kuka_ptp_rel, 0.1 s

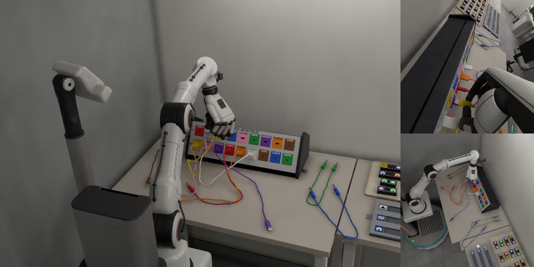R joints -9 37 59 -55 121 71, 687 61 138, -2 34 -94, -29 -90 -32, 2, tips 24 50 154, 26 82 157, 9 64 89, -14 61 79, -31 59 72. Torso joints 363. Base. Camera -968 -631 1178, 79 36 -50, 38 -92 -7

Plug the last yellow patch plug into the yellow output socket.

PTP_REL {A1 0.08, A2 0.21, A3 -0.37, A4 -0.17, A5 0.42, A6 -0.18}
GRIP(0.0)
